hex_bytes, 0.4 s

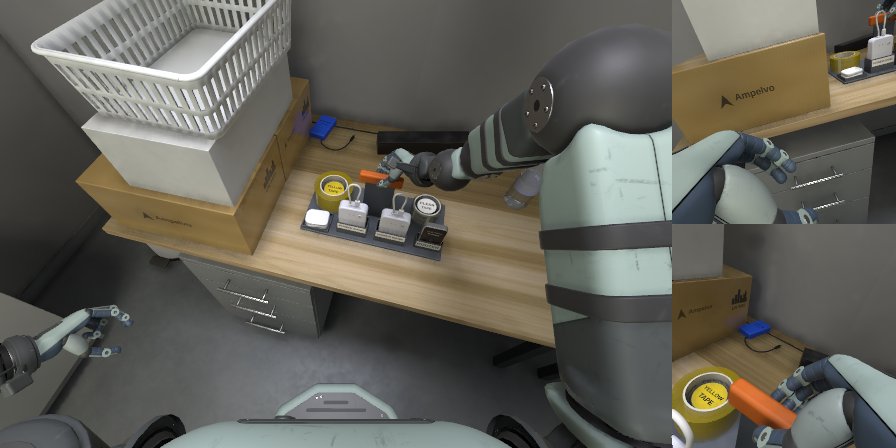R 103 517 472, -54 84 8, 15 0 99, 23, tips 13 21 104, 18 57 105, 3 55 105, -10 56 102. L -398 585 144, 57 82 0, -2 1 -100, 35, tips 13 -16 104, 20 -63 105, 5 -63 105, -8 -34 55. Base. Head 0 56. Camera 1423, 0 83 56, 100 0 0

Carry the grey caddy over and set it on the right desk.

800800800800800800D7D8028338018007D38008007EA8038007A8801800800800800800800924800800800800800800800800800800800800800800800800800
